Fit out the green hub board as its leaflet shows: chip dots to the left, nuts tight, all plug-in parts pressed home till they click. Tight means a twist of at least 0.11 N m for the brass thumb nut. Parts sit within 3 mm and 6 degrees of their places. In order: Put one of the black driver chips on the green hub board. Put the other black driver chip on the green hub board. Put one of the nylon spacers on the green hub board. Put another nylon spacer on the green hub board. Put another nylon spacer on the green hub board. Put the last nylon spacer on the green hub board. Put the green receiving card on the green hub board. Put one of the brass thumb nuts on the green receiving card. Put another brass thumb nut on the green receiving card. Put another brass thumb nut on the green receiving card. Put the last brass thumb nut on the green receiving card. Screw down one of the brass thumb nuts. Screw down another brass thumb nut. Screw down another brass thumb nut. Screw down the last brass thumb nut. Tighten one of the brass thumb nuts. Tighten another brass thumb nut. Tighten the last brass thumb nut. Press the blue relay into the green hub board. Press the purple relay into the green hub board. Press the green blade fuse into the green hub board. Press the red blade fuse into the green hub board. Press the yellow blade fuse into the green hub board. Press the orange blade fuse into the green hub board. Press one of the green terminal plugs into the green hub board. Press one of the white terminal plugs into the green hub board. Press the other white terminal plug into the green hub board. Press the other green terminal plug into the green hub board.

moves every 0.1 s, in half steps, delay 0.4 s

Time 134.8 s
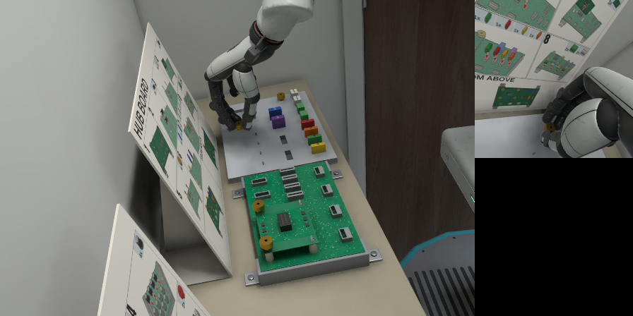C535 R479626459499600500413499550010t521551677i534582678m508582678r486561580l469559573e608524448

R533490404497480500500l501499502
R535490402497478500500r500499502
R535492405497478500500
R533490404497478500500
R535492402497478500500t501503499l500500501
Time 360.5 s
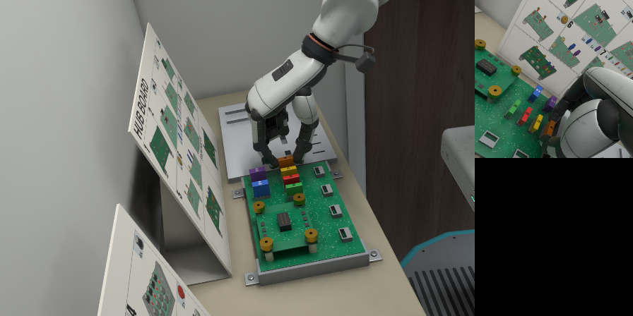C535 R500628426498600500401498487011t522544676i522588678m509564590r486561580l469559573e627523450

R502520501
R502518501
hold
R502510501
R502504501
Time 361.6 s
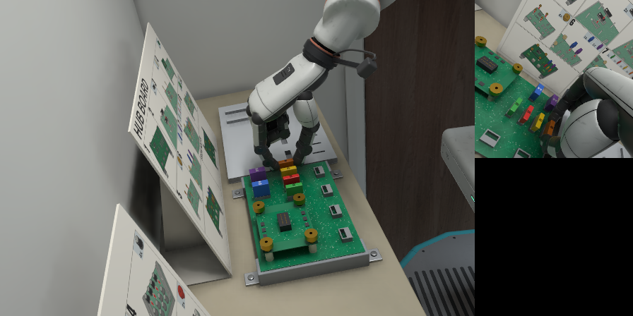C535 R499630426498600500401498487011t521544676i523587678m509564589r485561580l469560573e627524450

R503494500t501507498i501493498
R504490501t500499500i500501500
R507488501i500501500
R507482501t500498500i500501500
R506480502t500497500i500500499
R506480502t500495500i500503499m500499502r500499502l500499502
R503482502t500496501i500504499m500500503r500498506l500500504
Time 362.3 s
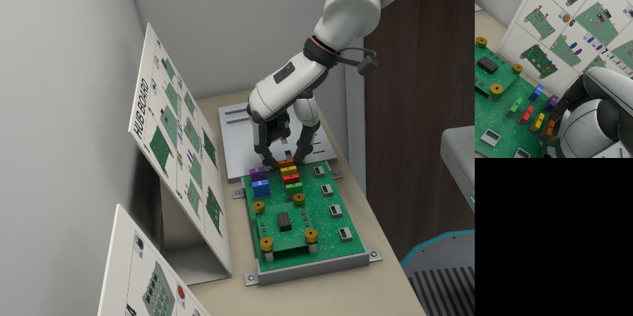C535 R500628426497600500401498487013t522543676i522591679m509564589r485561580l469560573e628524450

Rt500497501m500499510r500498505l501498505
R500498500t500498501i499502500r500498509l502497508
Rm500500507
Rm500502505r500499507l500500504
R502498504t500504500i500499500m500500507r500499504l500499503
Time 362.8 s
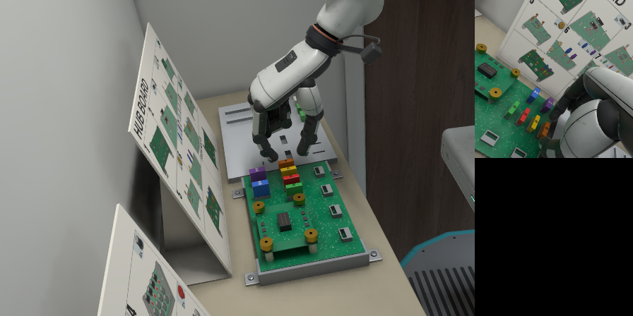C535 R501624427497600500401497487020t521538676i522596678m509563593r485559585l468559576e631524450

R506492518t500506500i500493500
R510488536i500490500r500500501l501499502
R515490561t500505500i500496500
R522496582498502499500t500504500i500496500
R526502595t500504499i500497499m500500499r500500499
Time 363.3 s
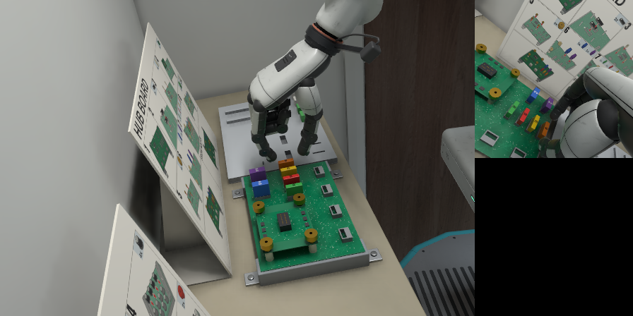C535 R501624428498600500401498487018t521540677i522595678m509562605r486557593l469555584e631524450

R527506601500502500500t500501500i500499500m499500500r501500500
R527510604t500503499i500497499m500500499r500500499
R527512604503502500500t500507498i501494498m500500497r500501497l501501497
R527516598t500501500i500500501m500499500r499500500l501500500
R522518587501502498500t500503499i500497499m500500499r500500499l500500499
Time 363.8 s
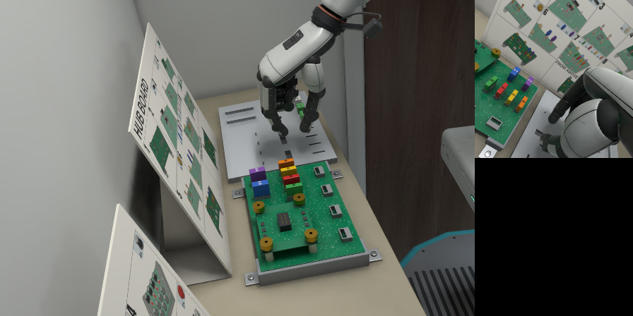C535 R507623449497600499401497488007t522546676i522587677m509562605r486557593l470555584e638525446

R518520576t501506498i501494498m500500496r500500496l500500497
R515518561t500497501i500502500m500500501r500500501l500500501
R512518543i499505502
R507516526m500500503r500500503l500500503
R504510511503502500500m500500501r500500501
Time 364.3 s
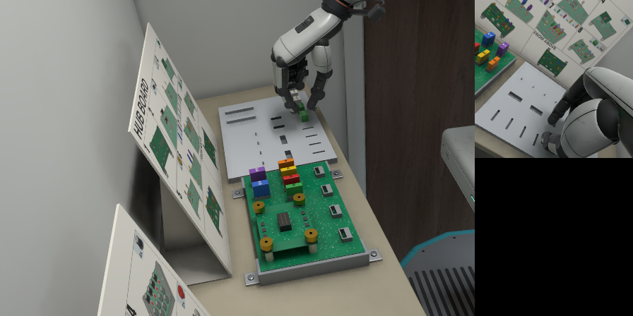C535 R514627473496600498401496489000t522551675i523582676m509562603r486557591l470556583e634525441

Rr500500501
hold
hold
R493514499
R487526500
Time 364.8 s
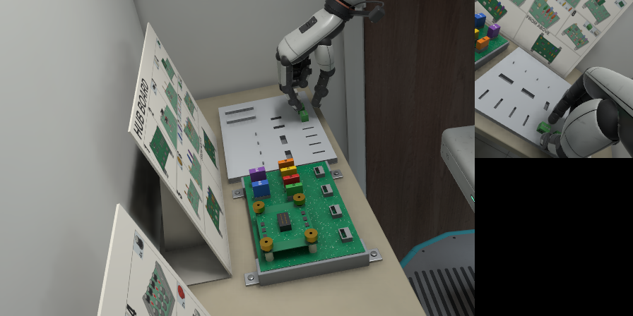C535 R516630479497600499401497490007t521546676i522587678m509562605r486557593l469556584e632524441

R488528498
R493520499500500500500
R498512499
hold
hold
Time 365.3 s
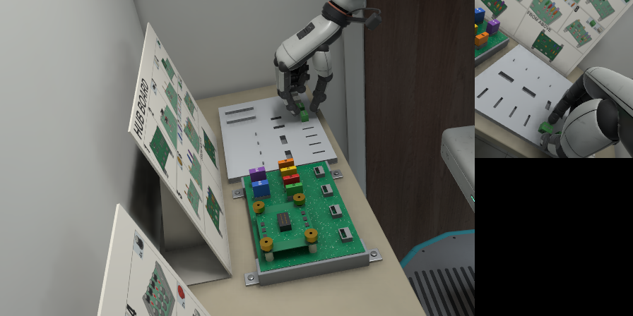C535 R514634479497600499401497490007t521546677i522587678m509561605r486557594l469556584e628524443

hold
Rt500502500i500497500
Rt500505500i501495500
Ri501495500
Rt500504500i501495500
Rt500503499i500496499r500500499
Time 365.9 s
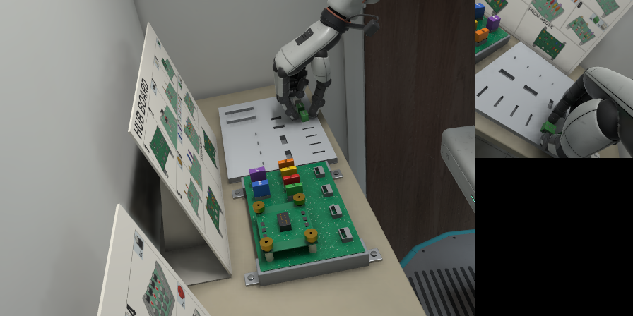C535 R513636479497600499401497490007t521546676i522587678m509561605r486557594l469556584e627524444

Rt501508497i501491497m500500497r500501497l501500497
Rt501514496i502486495m500499495r500500496l501501496
Rt501515495i502486495r500500496
Ri502486495m500500495r500500496l501501496
Rm500500495r500500496
